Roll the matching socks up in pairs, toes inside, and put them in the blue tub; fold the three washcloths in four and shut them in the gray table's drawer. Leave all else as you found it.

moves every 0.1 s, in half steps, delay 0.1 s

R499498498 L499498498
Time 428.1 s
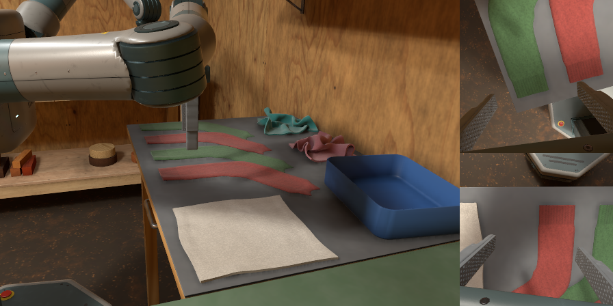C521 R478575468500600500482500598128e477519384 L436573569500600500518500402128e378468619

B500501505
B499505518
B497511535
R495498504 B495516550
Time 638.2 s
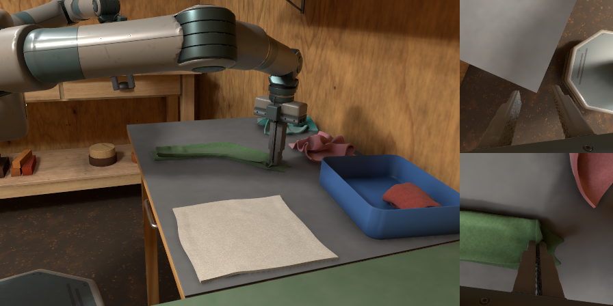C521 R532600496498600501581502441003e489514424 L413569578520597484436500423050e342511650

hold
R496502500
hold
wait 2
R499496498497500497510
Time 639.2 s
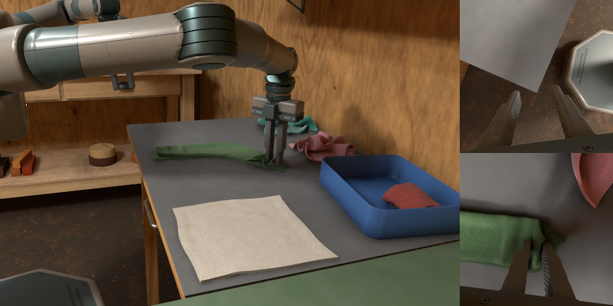C521 R532600496501600499581498441028e489513425 L413569578520597484436500423050e341511650

R508494490503500503508
R509496491505500506500
R507498492508500512500
R504502494512500516500
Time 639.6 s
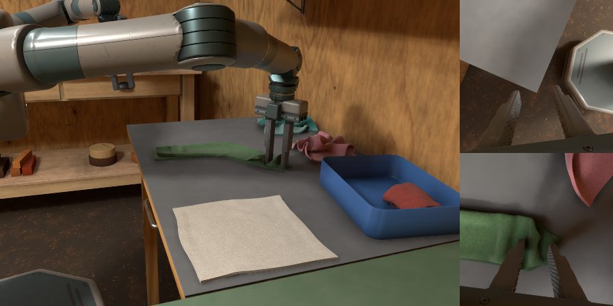C521 R533599495498600501581502441036e489514424 L413569578520597484436500423050e341511650

R503506497516500521500
R501504497515500517500
hold
hold
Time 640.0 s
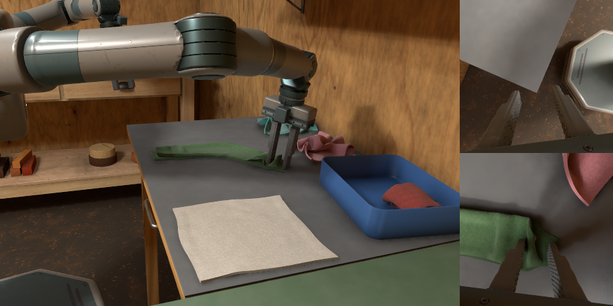C521 R534600494488599509580515441036e489518423 L413569578520597484436500423050e341511650

hold
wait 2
R496500502500500500496
R495502503500500500491
R491502504
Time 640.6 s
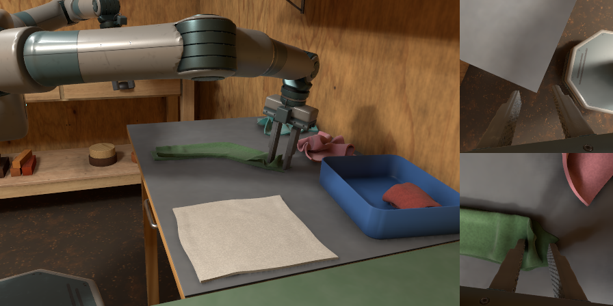C521 R534600495488599509580515441027e489518423 L413569578520597484436500423050e341511650

R491500504500500500495
R491502504
R491500504500500500495
R491502504
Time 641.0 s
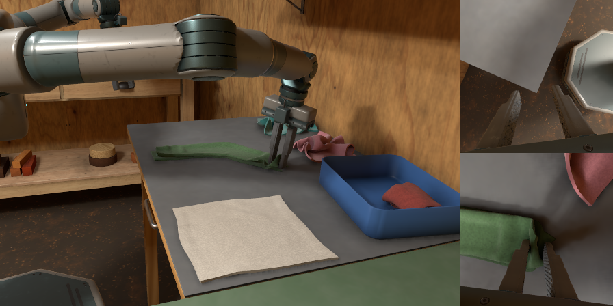C521 R533600495488599509580515441018e489518423 L413569578520597484436500423050e341511650

R491500504501500502495
R491500504
R493500503500500500496
R493500503
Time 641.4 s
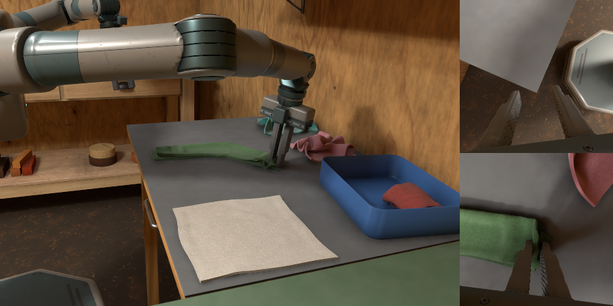C521 R532600496488599509580515441009e489518423 L413569578520597484436500423050e341511650

R493500503499500498497
R493500503
R493500503
R493500503
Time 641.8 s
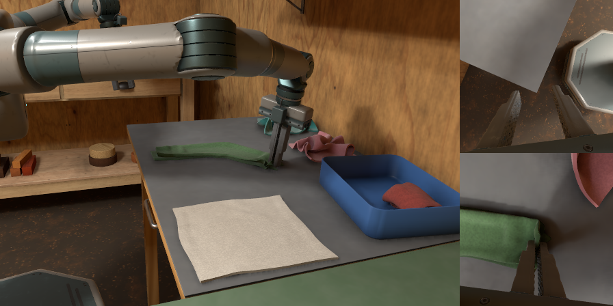C521 R532600496489599509580514441006e489518423 L413569578520597484436500423050e341511650

R493500503
R493500503500500500490
hold
hold
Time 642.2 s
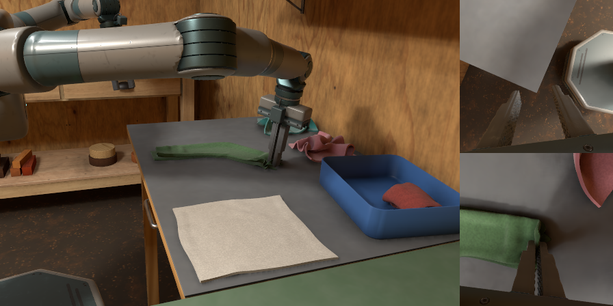C521 R531600497489599509580514441005e489517423 L413569578520597484436500423050e341511650

hold
R496486502492500488500
R494472505484500479500
R490460507478500471500e495448522
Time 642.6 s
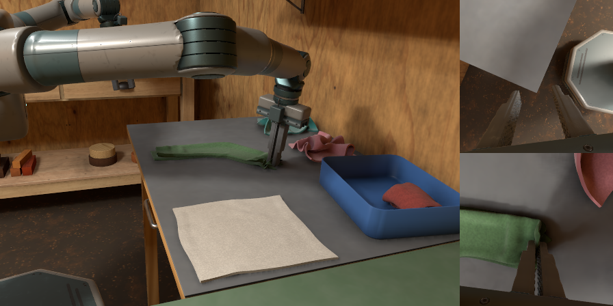C521 R531599497493600505580509441005e489515423 L413569577520597484436500423050e341511650

R488456508476500467500e495442531
R485460509475500465500
R481464511475500465500
R476466515475500465500
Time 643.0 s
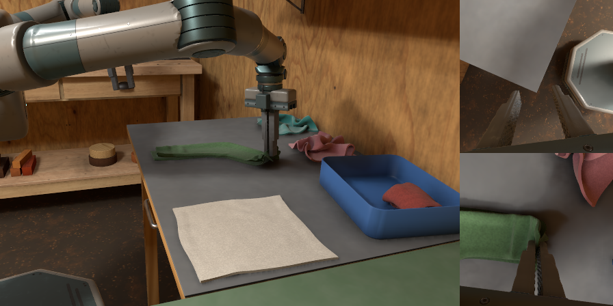C521 R528593499512599491580485441005e488506428 L413569578520597484436500423050e341511650

R473468519476500467500
R472474520476500467500
R470478521476500467500
R467486520474500468500
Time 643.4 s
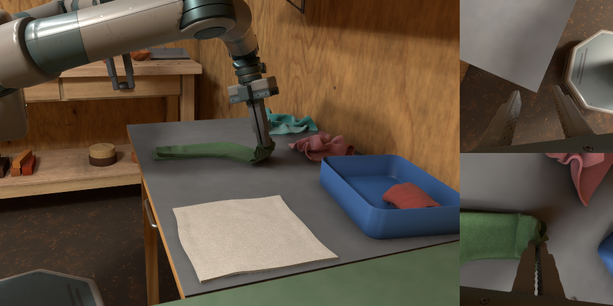C521 R524589502530593478575463445005e487499437 L413569578520597484436500423050e341511650

R464492523474500468500
R463498524474500468500
R462502527476500467500e488488607
R463504524476500467500e485494611
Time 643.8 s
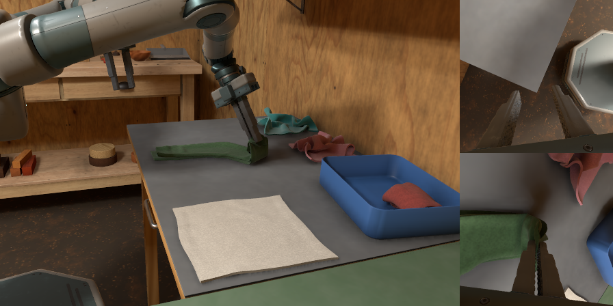C521 R518588506546582466566443452005e485496452 L413569578520597484436500423050e342511650

R464506523476500467500e483502611
R468512521477500469500e483514607
R470520521480500472500e483526605
R473528519480500472500
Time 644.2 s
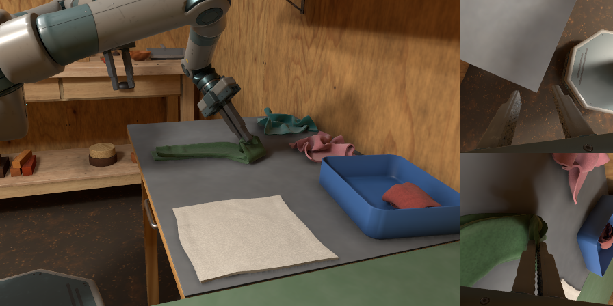C521 R513590510559567456554426460005e483497469 L413569578520597484436500423050e342511650

R476534515481500473500
R483526510
R491514504493500490500
hold
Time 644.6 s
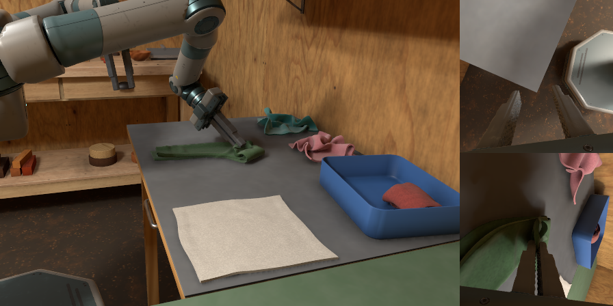C521 R510595512567556451545417467005e480502481 L413569578520597484436500423050e342511650

R498500496
hold
hold
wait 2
R500500496
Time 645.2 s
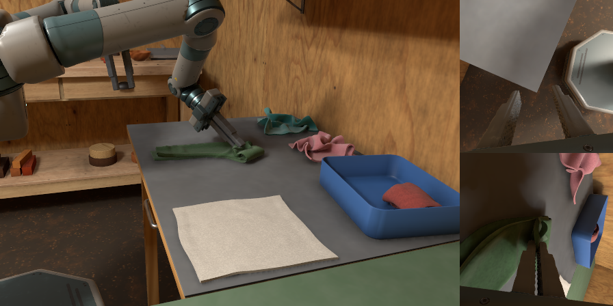C521 R510595512567556451545417467005e480502482 L413569578520597484436500423050e341511650

R502500495
hold
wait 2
R498498496
R498498496500500500510
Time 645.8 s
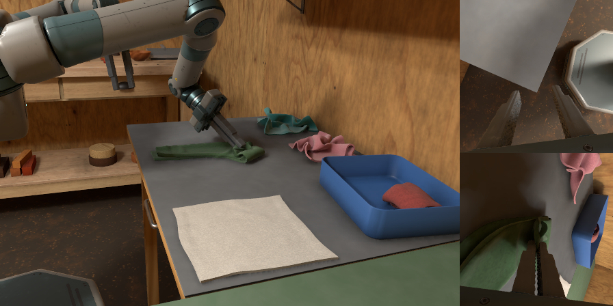C521 R510595512567556451545417467005e481503481 L413569578520597484436500423050e341511650

R498496496500500500508
R497492499501500502517
R497488499
R495486503503500503511
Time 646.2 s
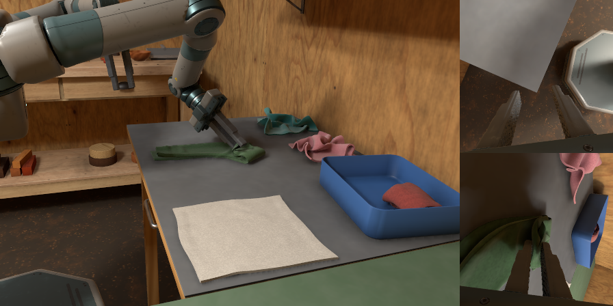C521 R510595512566556451545417467024e481502481 L413569578520597484436500423050e341511650

R485482507509500509500
R478480515512500516511
R473478517517500523500
R474480516519500527509
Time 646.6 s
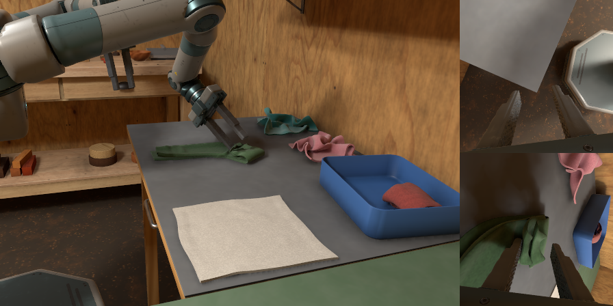C521 R508592514563562454550422463047e481499477 L413569578520597484436500423050e341511650

R483482510522500529500
R493482503524500533509
R501482497527500534500
R506484493527500534508
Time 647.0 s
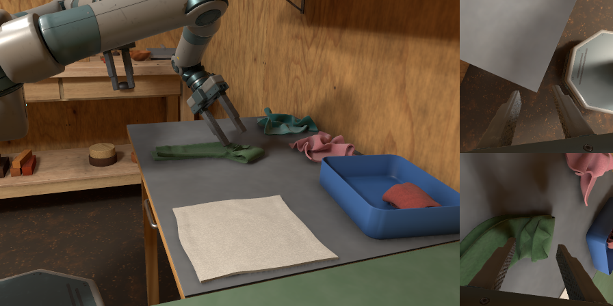C521 R505589516551577462562436455065e483496465 L413569578520597484436500423050e341511650

R510484489527500534500
R512486488525500535509
R514488487525500535500e512512413
R514490487525500535509e510516416
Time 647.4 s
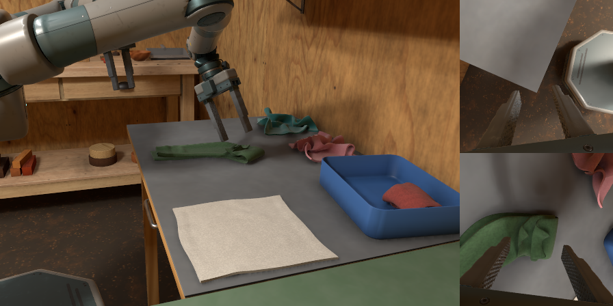C521 R507587514535590474573457447082e486497450 L413569578520597484436500423050e341511650

R516494486527500534500
R514500487527500534509
R516506486527500534500
R517510485524500533509
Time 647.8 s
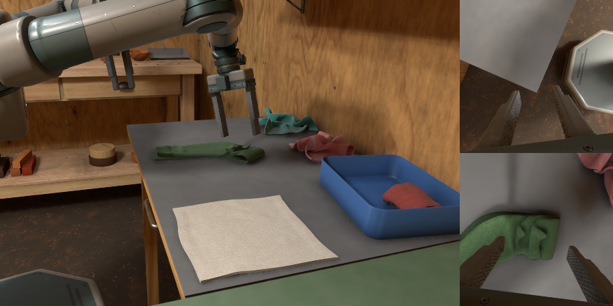C521 R510586512516598488579480442100e487501437 L413569578520597484436500423050e341511650

R519516484524500533500
R519516484523500531500
R514514487519500522500
hold
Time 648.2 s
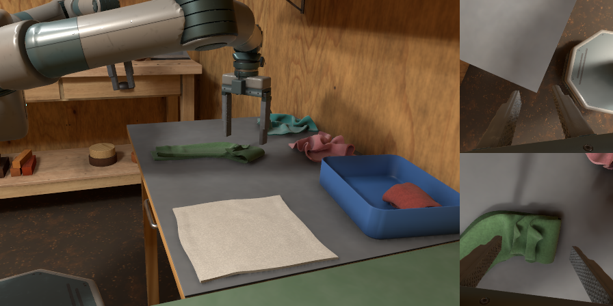C521 R513589510498600501581503441109e488508428 L413569578520597484436500423050e341511650

R501500497504500505500
hold
hold
hold
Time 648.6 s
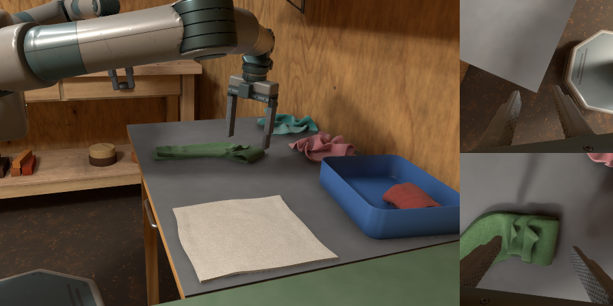C521 R514589510494600505580507441109e488509427 L413569578520597484436500423050e341511650

R507502492508500512484
R516504486517500523469
R522506481524500533500
R520508482528500536485
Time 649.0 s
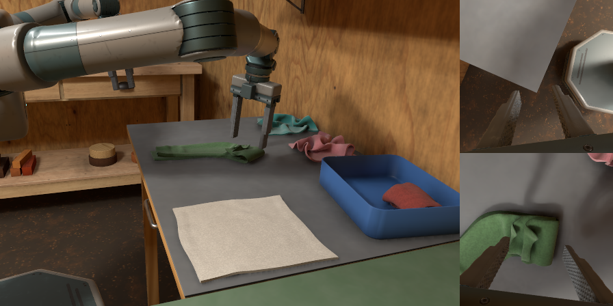C521 R515590508487599509579516441078e489513424 L413569578520597484436500423050e341511650

R516508486528500536500
R509510491527500534496
R504514494522500529500
R501518497517500523500
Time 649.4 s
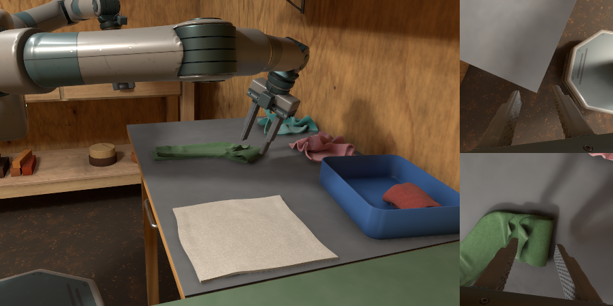C521 R518592506467591524574540446059e489522422 L413569578520597484436500423050e341511650

R499520498515500517500
R497522499511500515489
R496518500
R496512502503500503492
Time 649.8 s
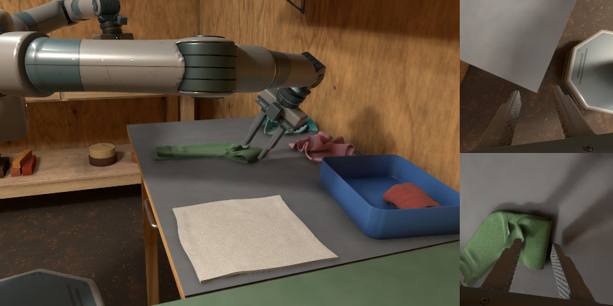C521 R518595506458585531569552450048e490527422 L413569578520597484436500423050e341511650

R495508503500500500500
R495506503499500498492
R495504503
R495504503499500498492
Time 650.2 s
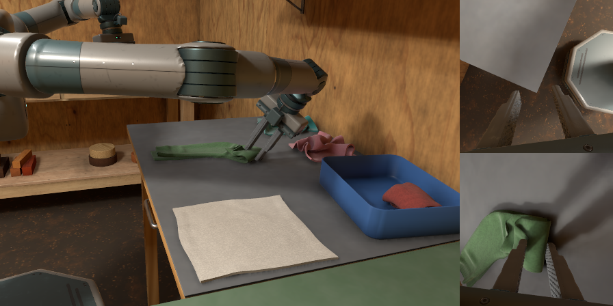C521 R517597506457585531568553450032e490528422 L413569578520597484436500423050e341511650

R496504502498500496500
R496504500497500497492
R497502499
R497502499499500498493
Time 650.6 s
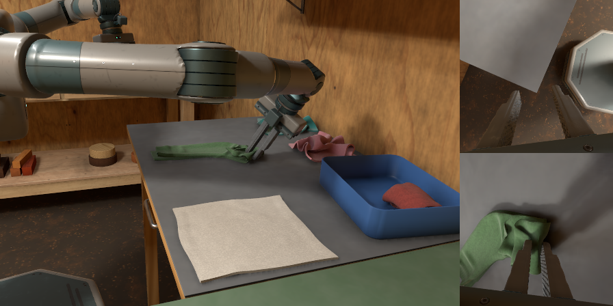C521 R517598507458586530569551449016e490528422 L413569578520597484436500423050e341511650

R499504498499500498500e502496508
R499504498
R502504499499500498500
hold
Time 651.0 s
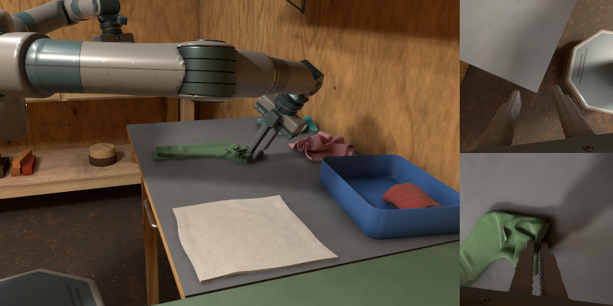C521 R517599507459586530569551449009e490527422 L413569578520597484436500423050e341511650

R499502498499500498500
hold
hold
hold
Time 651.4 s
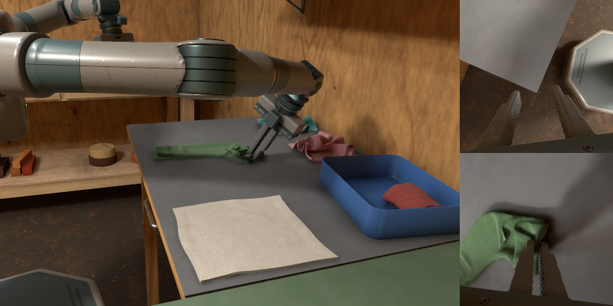C521 R517599506460587530570550449009e490527422 L413569578520597484436500423050e341511650

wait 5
R498486501492500488500
R496472502483500477500
R493462503476500467500
R491458504474500463500
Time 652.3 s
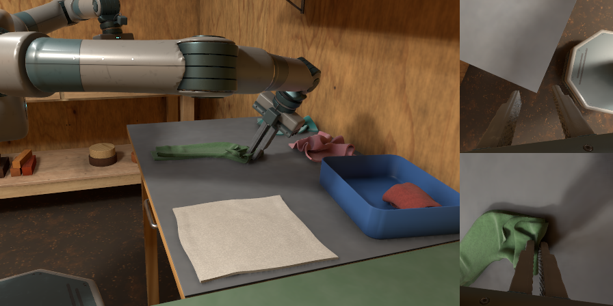C521 R517597507466591525573542446008e489522422 L413569578520597484436500423050e341511650

R490460507473500462500
R490462507474500463495
R488464508474500463500
R486464509472500464500
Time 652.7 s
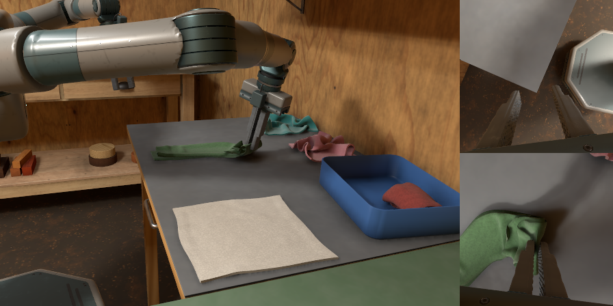C521 R516591508486598511579518442006e488512425 L413569578520597484436500423050e341511650

R485466509472500462500
R483470510472500462500e493442556
R481476511474500463500e492444563
R479480512474500463500
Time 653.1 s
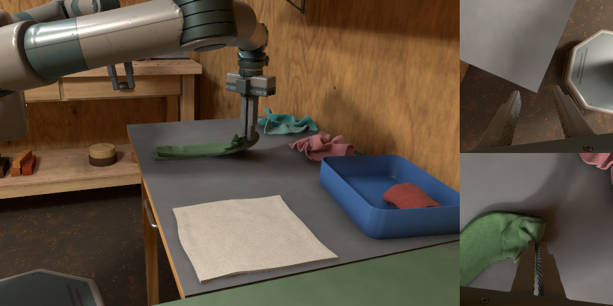C521 R514586510506600495580492441006e487502432 L413569578520597484436500423050e341511650

R479486512474500463500
R478490515472498462500
R476492515472498462500
R473492519472498462500
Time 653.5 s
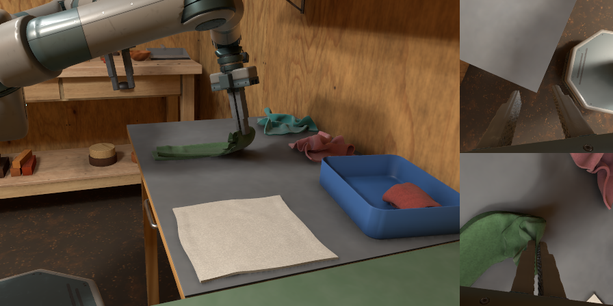C521 R510584512526595481577467444006e486495445 L413569578520597484436500423050e341511650

R471490518474498463500
R471490518475498465500
R479492512484500474500
hold
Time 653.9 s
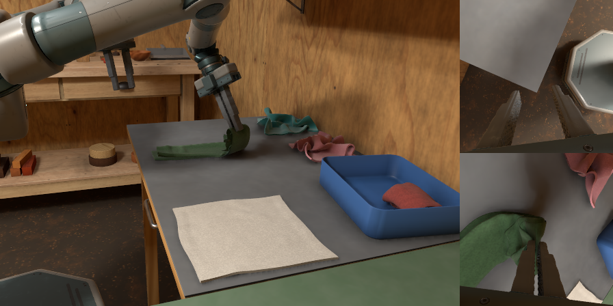C521 R506583515545583468568445452006e483492460 L413569578520597484436500423050e342511650

R496498502497500495500
hold
hold
hold
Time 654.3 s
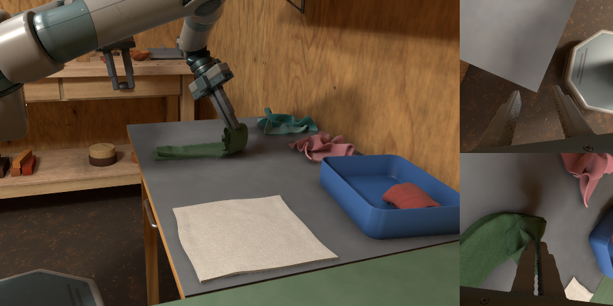C521 R505583516548581466566441453006e482491462 L413569578520597484436500423050e341511650

hold
hold
R498498496
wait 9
R489498505493500490500
R477500513487498482500
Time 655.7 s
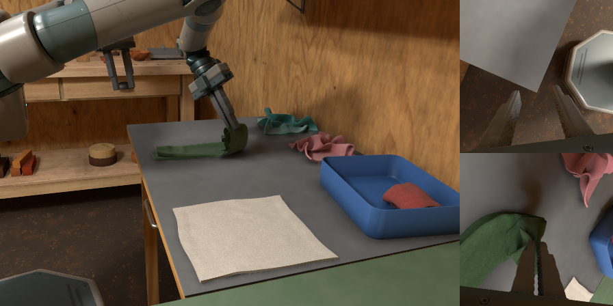C521 R505583516548581466566441453006e482491463 L413569578520597484436500423050e341511650

R469502519482498475500
R468504521481498473500
R471506518481498473500
R473510517484498474500
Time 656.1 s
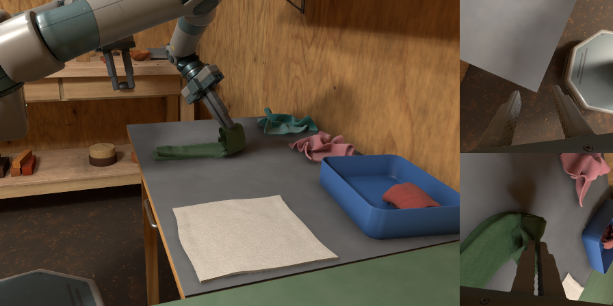C521 R501584519558570460558429460006e478492477 L413569578520597484436500423050e341511650

R472516515486498480500e473518581
R472524515488498484500
R475528514491496485500
R480532509491496486500
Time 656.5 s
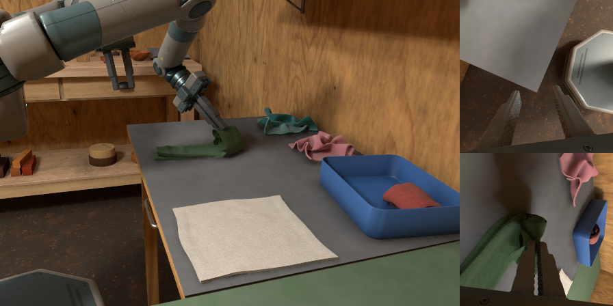C521 R496587522566560455550420467006e474495489 L413569578520597484436500423050e342511650

R487534506492496488500
R492536502494496492500
R496526500
hold
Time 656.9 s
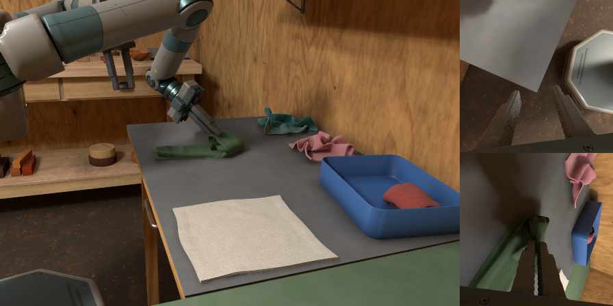C521 R494592523571554454545416471006e473501496 L413569578520597484436500423050e342511650

R497504499
hold
hold
hold
R499496498502500499510
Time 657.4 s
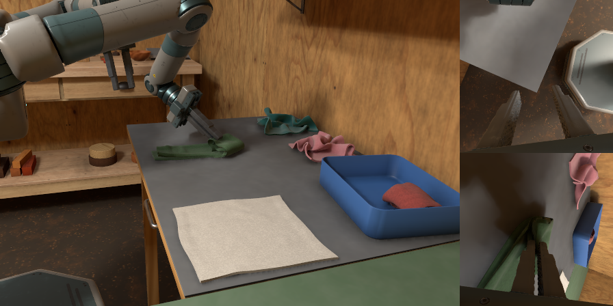C521 R494594523571553454545415472006e473501496 L413569578520597484436500423050e342511650

R499494498502500499520
R499490498503500501500
R497486499502500504512
R491484504507500510500
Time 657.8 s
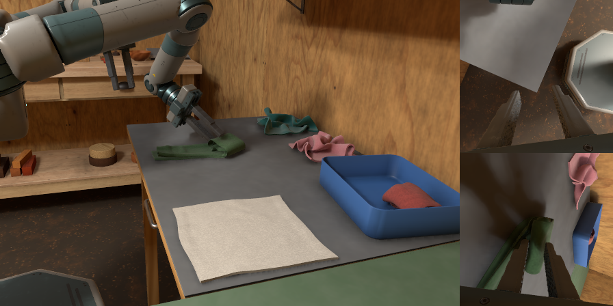C521 R494593523571554455545416471037e473500495 L413569578520597484436500423050e342511650

R482480508510500517512
R477478513515500524500
R475478512518500529509
R482478508522500534500
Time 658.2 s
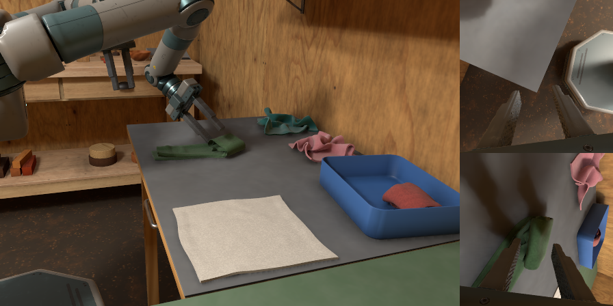C521 R491590525566563458553422467059e475496489 L413569578520597484436500423050e342511650

R490480502523500536510
R503480497524502537500
R509482491524502537509
R515482489526502537500
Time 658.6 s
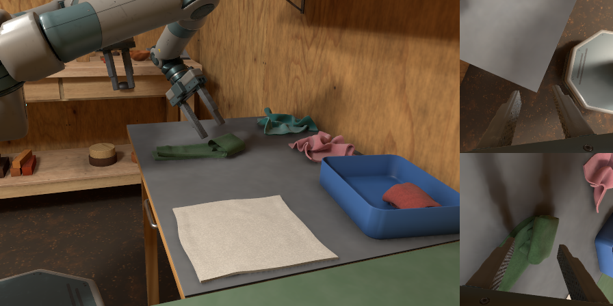C521 R490587526551579467567439458078e480493474 L413569578520597484436500423050e341511650

R516484486526502537509
R519486484526502537500
R519490484525500539510e524520399
R519496484525500539500
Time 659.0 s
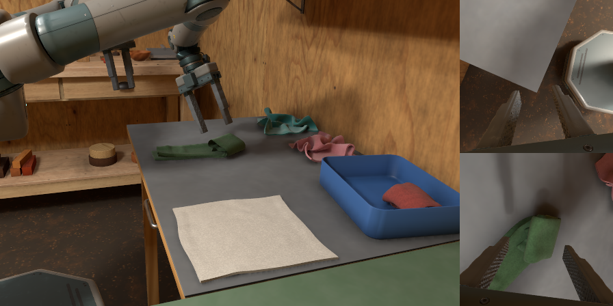C521 R493585524533592479577461450097e485495457 L413569578520597484436500423050e341511650

R519500484524500537509
R517504485526502537500
R519508484526502537510
R520514482526502537500
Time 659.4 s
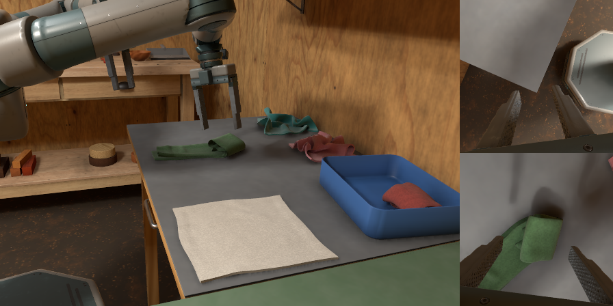C521 R496585522512599492583486446116e487501442 L413569578520597484436500423050e341511650

R520516482523502536500
R515512484516500526500
R507506492510500513500
hold
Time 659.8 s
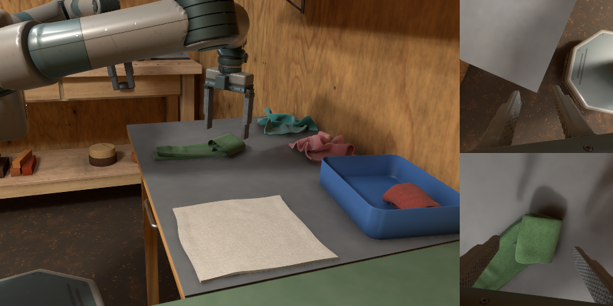C521 R499587519494600504583507445115e489508433 L413569578520597484436500423050e341511650

hold
hold
hold
hold
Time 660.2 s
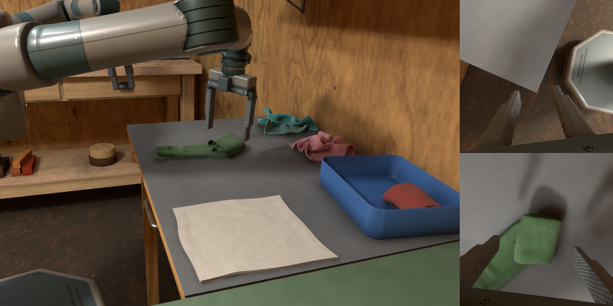C521 R499587519493600505583508445115e489508432 L413569578520597484436500423050e341511650

hold
R497498499
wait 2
R499516498500498500500
R498532496497496499500
R499544494497494497500
R499544494498494496500
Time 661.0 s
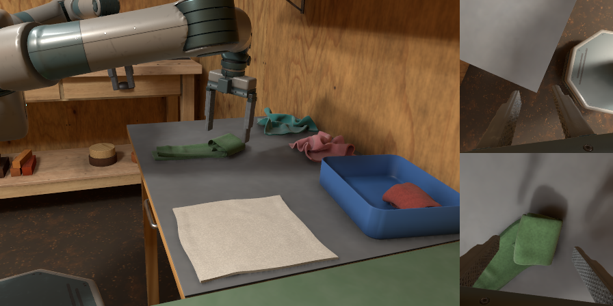C521 R499591519493600504584508446115e489510433 L413569578520597484436500423050e341511650

R500538496
R500534496499498498504
R500528496499498498500
R503520497498500496494
